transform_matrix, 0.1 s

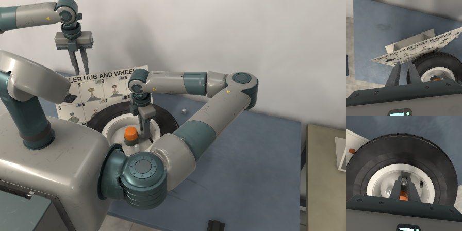R 460 -78 160, 0 0 -100, -68 -73 0, 18. L 560 220 322, 0 0 -100, 34 -94 0, 27. Base. Camera -279 -412 1086, 67 20 -72, 29 -96 1
right matrix: 0.731 -0.682 0.001 0.460 -0.682 -0.731 -0.004 -0.078 0.003 0.003 -1.000 0.160; gripper: 0.018
left matrix: 0.939 0.343 0.001 0.560 0.343 -0.939 0.003 0.220 0.002 -0.003 -1.000 0.322; gripper: 0.027
base: 0.000 0.000 0.000

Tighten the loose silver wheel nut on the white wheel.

right matrix: 0.165 -0.986 -0.003 0.454 -0.986 -0.165 -0.004 -0.080 0.003 0.004 -1.000 0.160; gripper: 0.000
left matrix: 0.939 0.343 0.001 0.560 0.343 -0.939 0.003 0.220 0.002 -0.003 -1.000 0.323
